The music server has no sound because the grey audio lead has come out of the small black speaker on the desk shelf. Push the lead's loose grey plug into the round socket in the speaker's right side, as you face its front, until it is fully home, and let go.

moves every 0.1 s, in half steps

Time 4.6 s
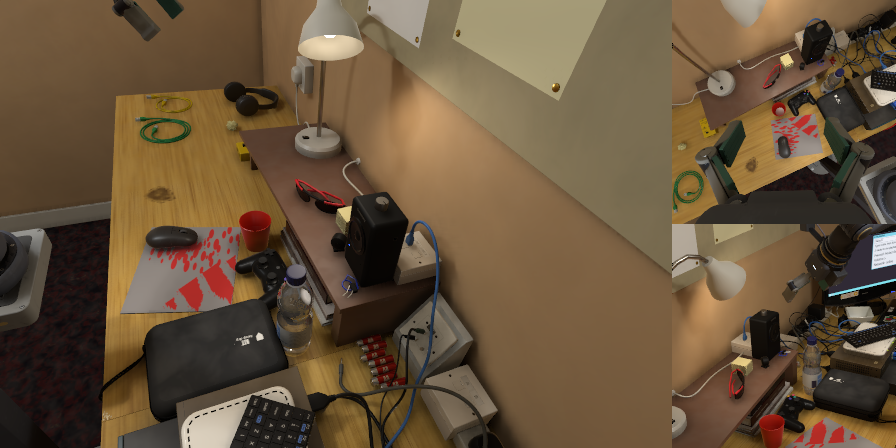C542 R441550409563578500498501400096e391493337

hold
R509506489502502501500
R521516472504504502500
R533526456506508501500
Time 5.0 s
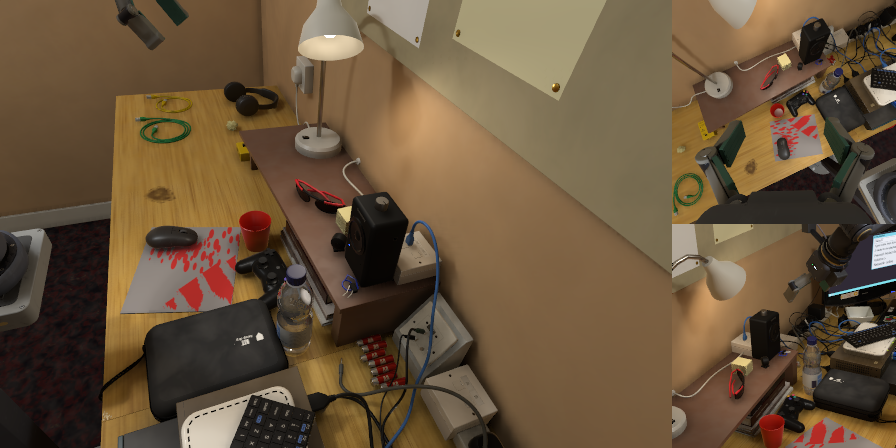C542 R445552405563578500495503400096e391493335

R543534443508510501500
R549538435507512503500
R554540430507512503500
R554542430510512502500
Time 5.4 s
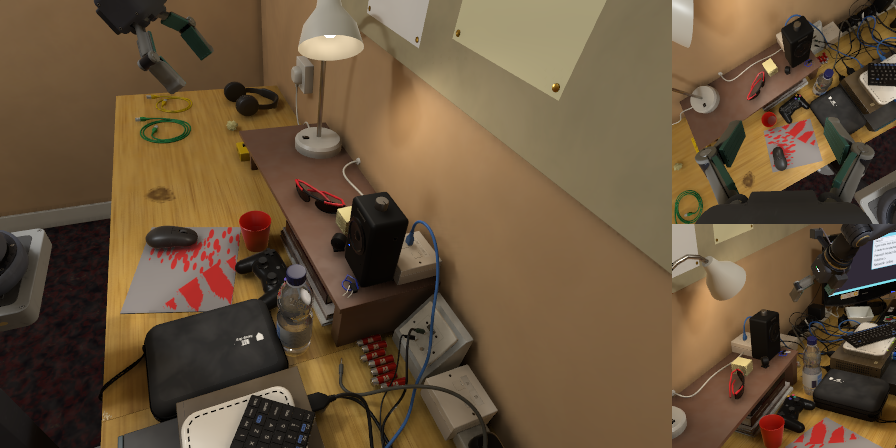C542 R456561390561579499486510401096e388493328

R554540430510512502500
R551540431508512501500
R549538435508512501500
R544534441508510501500
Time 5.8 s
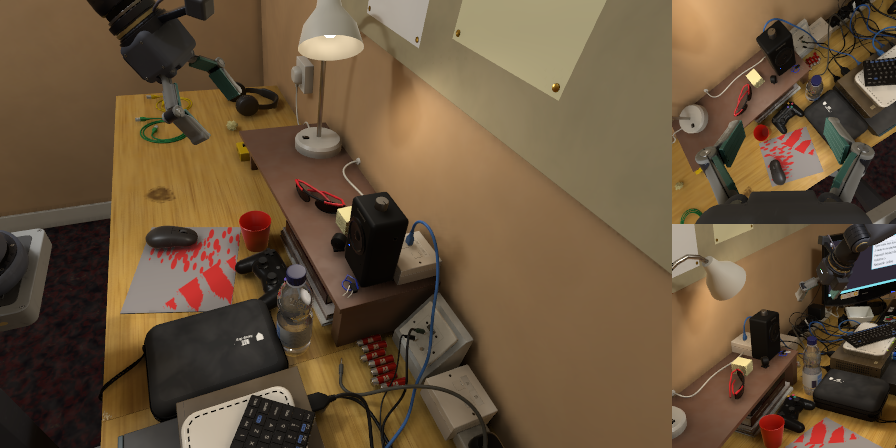C542 R467570375560580500477516404096e387493325

R537528453506508501500
R523516469502506501500
R508506486
hold
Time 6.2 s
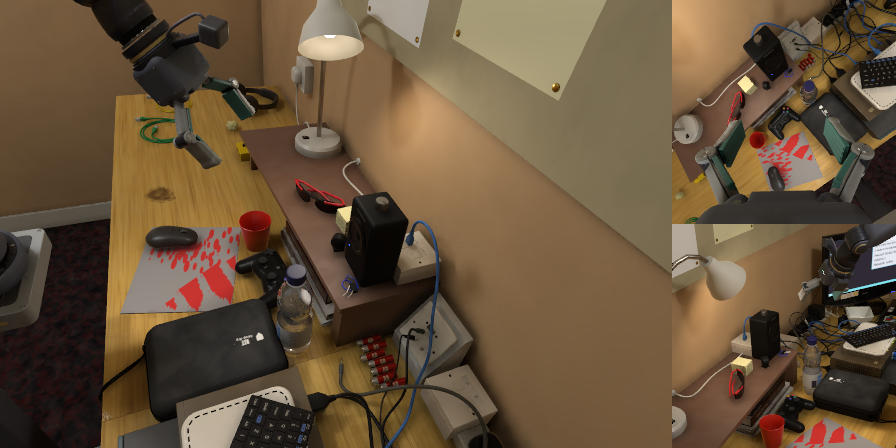C542 R471573369559581499474518405096e388493326

hold
hold
R504500502501502498500
R513498501503504497500
R527496499507508494500
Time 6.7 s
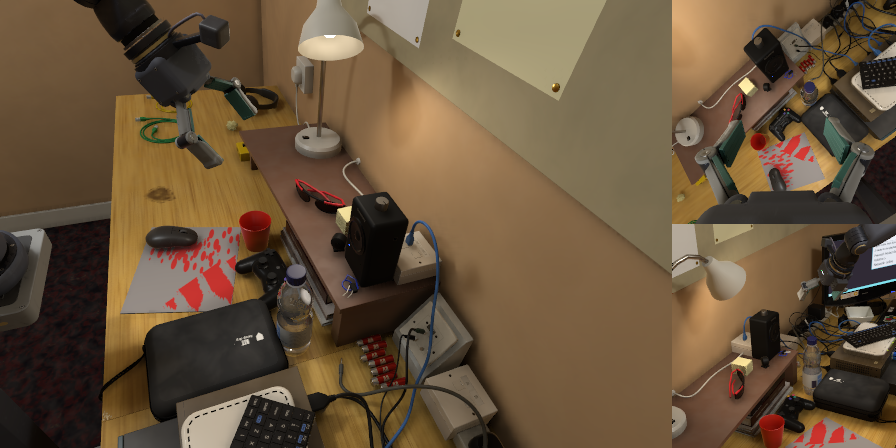C542 R472573370560580499473519406096e388493327

R543496497513514491500
R559494496517518488500
R573494494520522485500
R581496491525524483500
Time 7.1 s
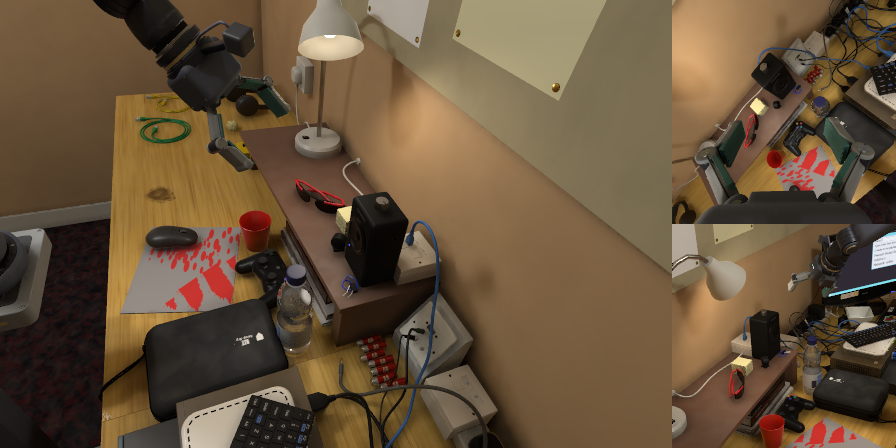C542 R485572369567575500463533413096e393493332

R587500487528524482500
R592506482531524485500
R592514476534524489500
R587524469534522493500
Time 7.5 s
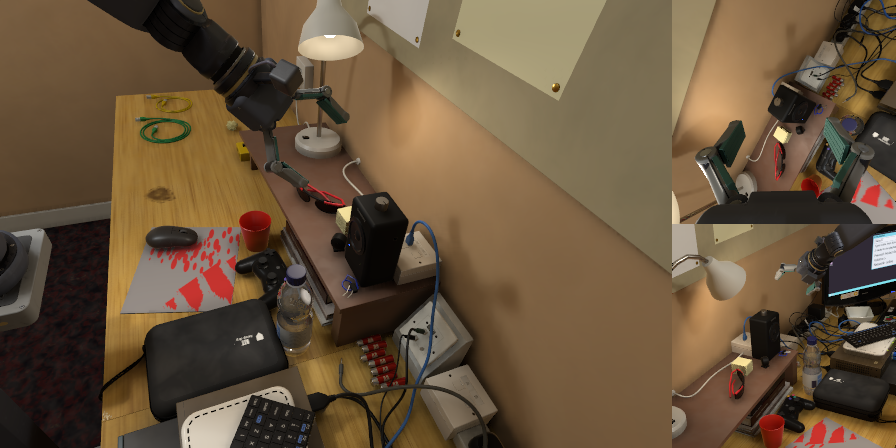C542 R505573364574567503453556432096e404494341

R576534462535520500500
R564544455534520507500
R554554450532520512500e569526518
R539564443528520519500e569528513
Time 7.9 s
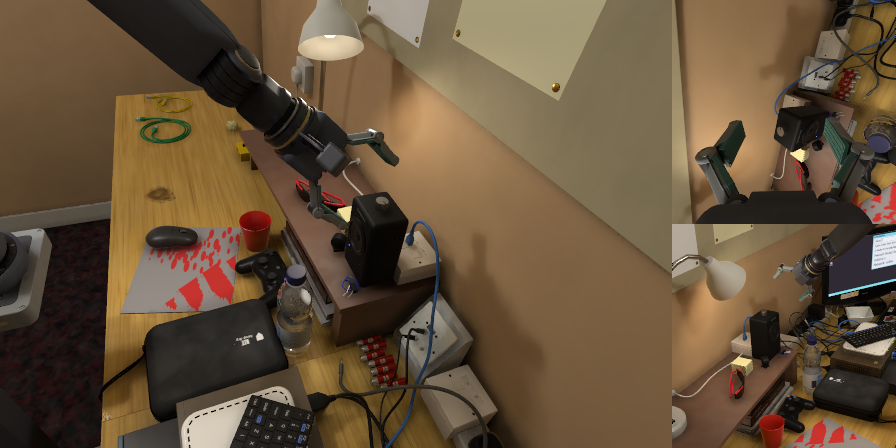C542 R519584355573568509442568456096e419499347

R523568440526522525500e564530509
R508570438524524529500e559530505
R499568440520522529500e553530500
R491560443514520526500e546526496
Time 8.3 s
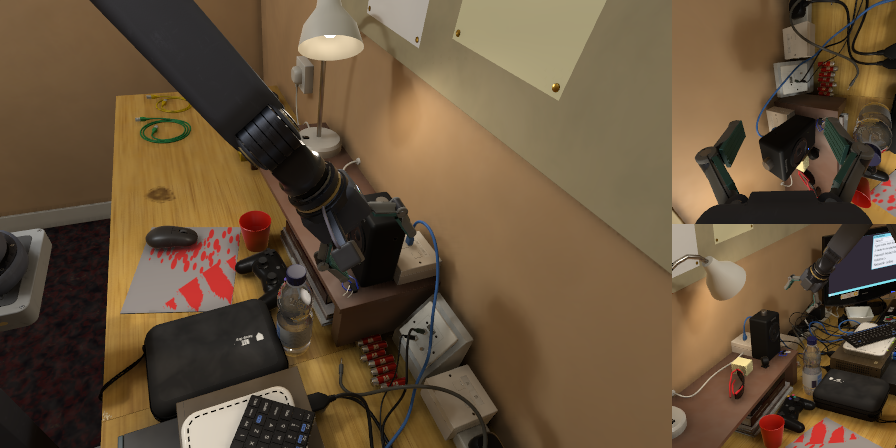C542 R522599342559580511423560479096e433506348

R487550450511520525500e537522495
R485540460508516521500
R488528473505512513500
R494514484501506507500
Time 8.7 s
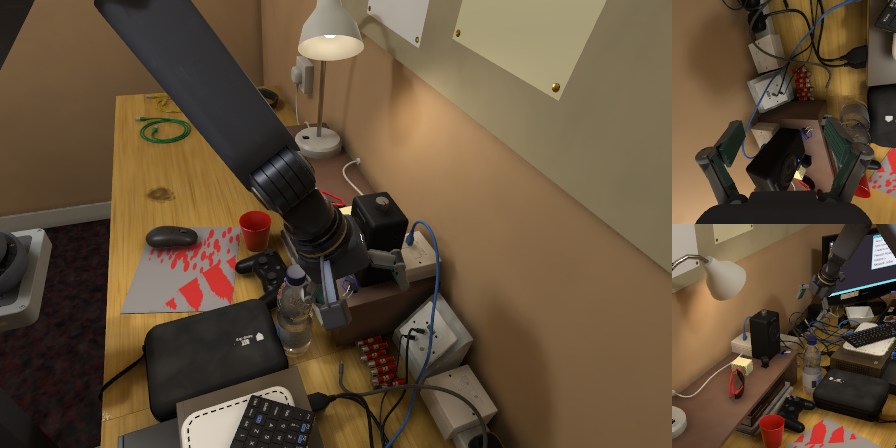C542 R519608333547587511413548493096e439510347

R498504495
R500500500500500500500
hold
hold
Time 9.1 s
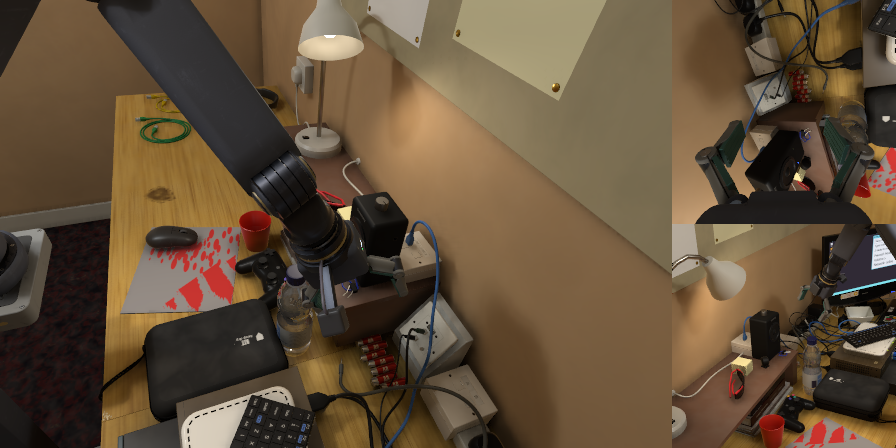C542 R519609332546588510412547494096e440510347

hold
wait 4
R499526502499500508484
R499552502497498516460
R500572504495498522460
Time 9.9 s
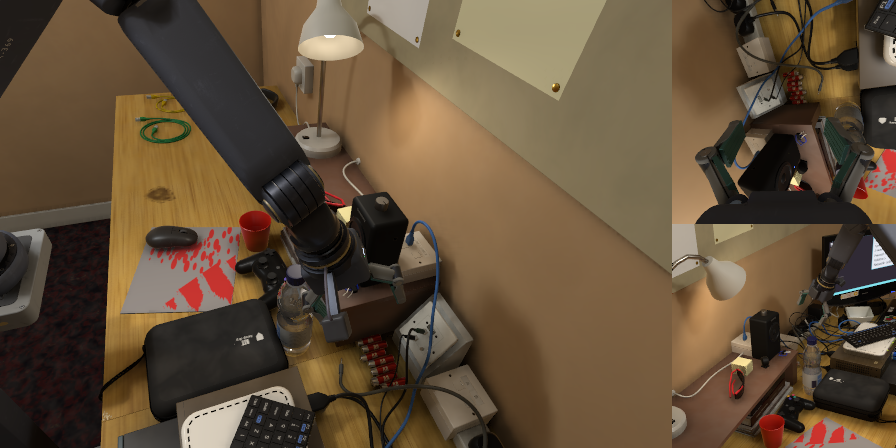C542 R519614332541591510409542492096e444514349

R501584503493498525460
R498592504495498526500
R498596505495498526460
R497596507496500524460
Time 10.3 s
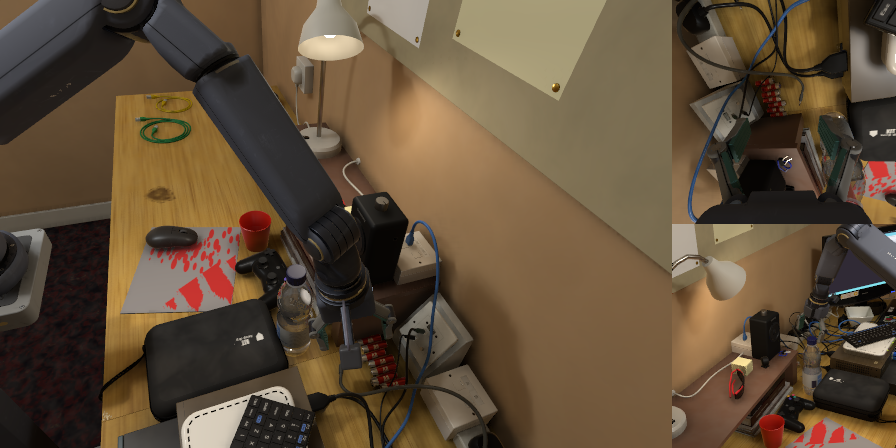C542 R519634333522597506403522490080e456530355

R495594511496500523460e542578508
R493584510498500519460e533572504
R495570506498500514460e526564505
R498554505499500513468
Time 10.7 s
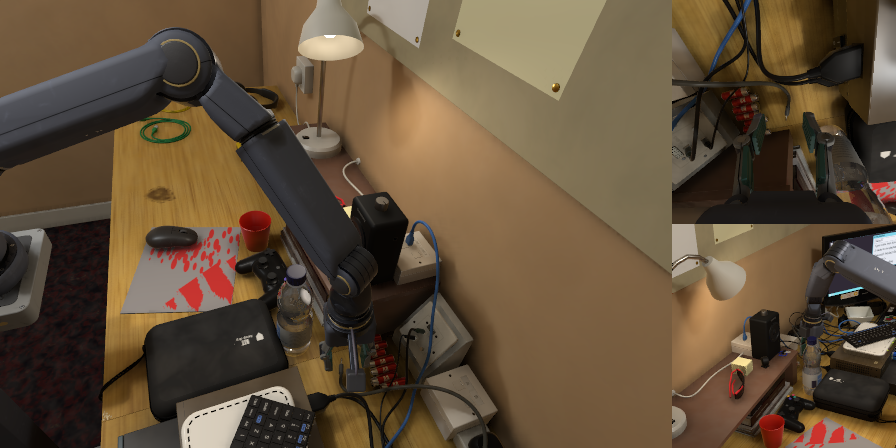C542 R518653335506600504401507489043e464547357

R498538505500500509500
R499518502
R500506500500500500500
hold
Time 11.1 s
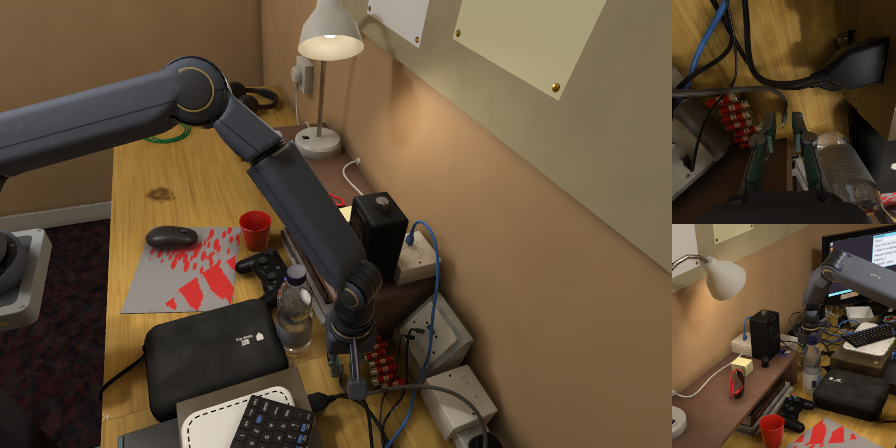C542 R517658336502600504401503489021e465552357

hold
hold
R499514506500498500500
R498528510500496500500
R498536510500496500500
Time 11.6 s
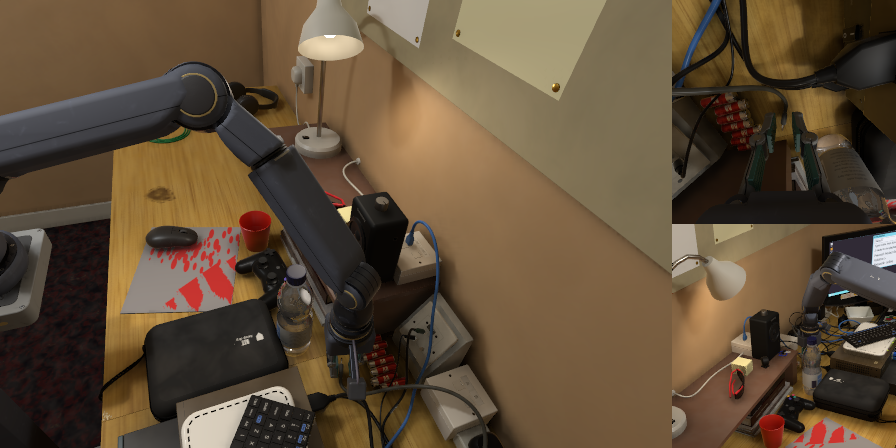C542 R517661336502600504401503488021e466554357

R499534506
R499526502
R500518500
R500510500
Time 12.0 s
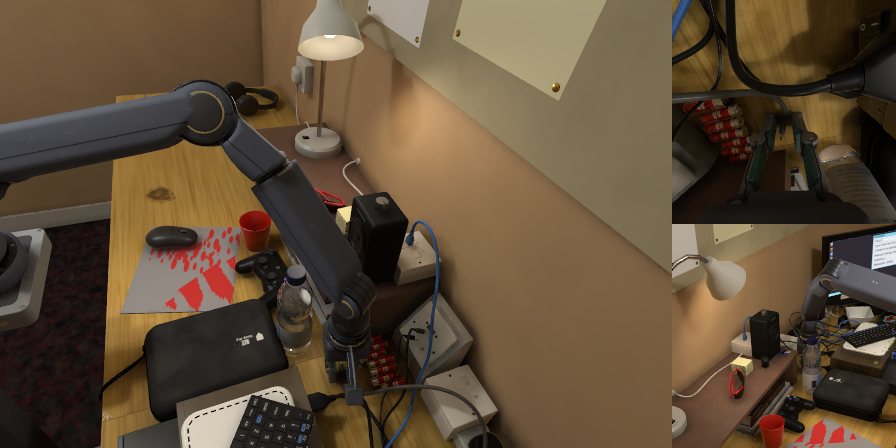C542 R517667338502600504401503487021e467558357

R500506500500500500479
hold
hold
hold
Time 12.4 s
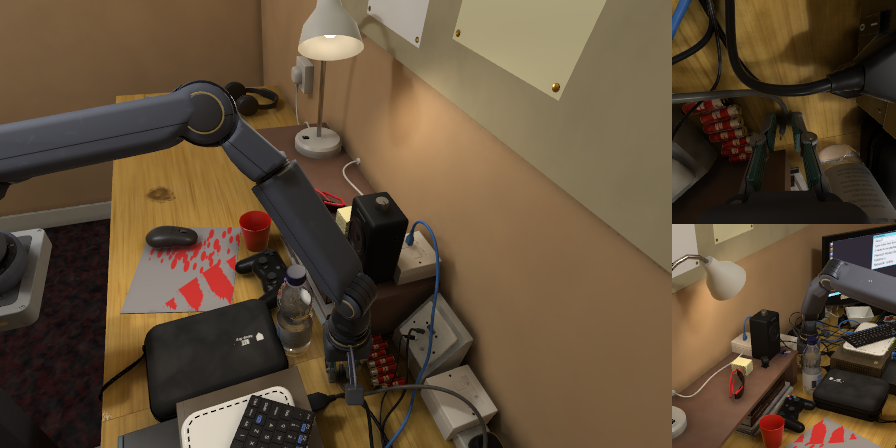C542 R517667337501600504401502487018e467559358

hold
R504506502
hold
hold
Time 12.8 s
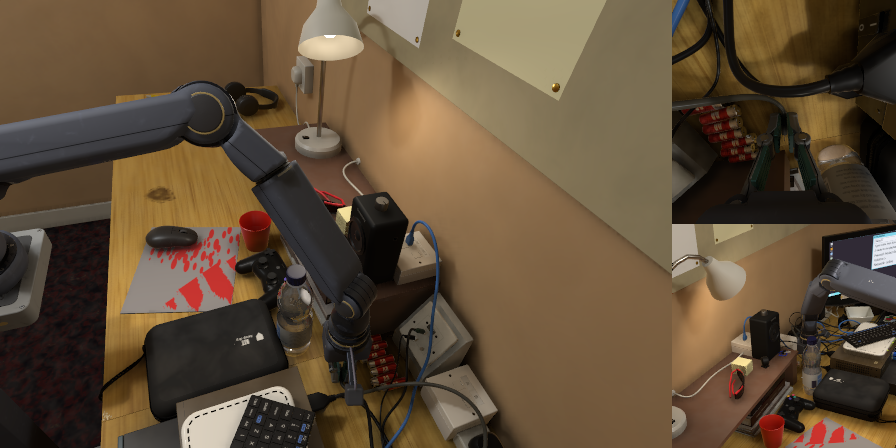C542 R517667337501600504401502487007e467559358

hold
hold
hold
hold
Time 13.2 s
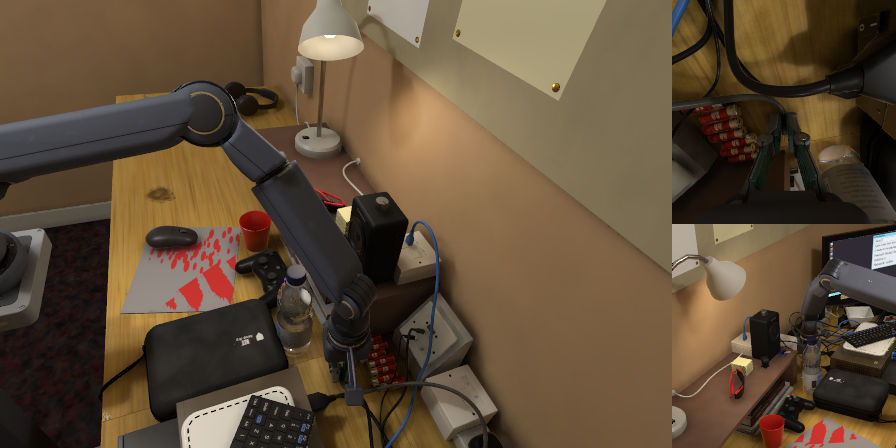C542 R517667337502600504401502487007e467559357

R503486499
R503466497
R502444495499498497500
R505428494501496494500
